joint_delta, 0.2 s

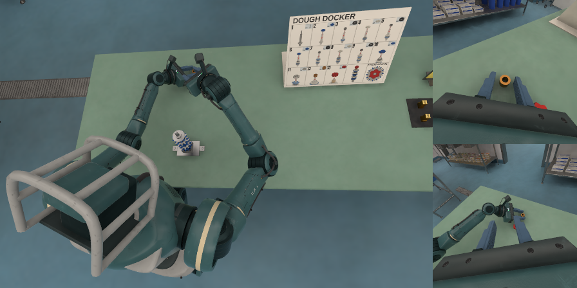R joints 56 16 -36 101 -123 75 -1, 550 26 278, 46 71 -54, 83 -55 -1, 38. L joints 42 2 -3 52 42 -49 130, 712 130 18, 67 -49 -56, -60 -80 -3, 39. Torso joints 396. Base. Camera 101 -316 1074, 26 21 -94, 29 -95 -13

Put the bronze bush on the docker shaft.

L500500500500500500500461
